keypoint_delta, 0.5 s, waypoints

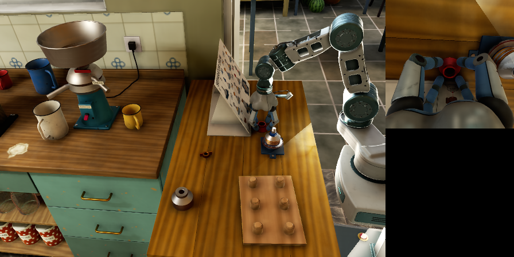R 229 881 1099, 1 100 0, -77 1 -64, 49, tips 0 -34 157, 35 0 157, 0 34 158, -34 0 158. Base. Camera 1769, -4 63 78, 100 7 0

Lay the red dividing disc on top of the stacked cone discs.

R500502500474500479524499521t500511499i488500498m500486498r512500498 B500500500
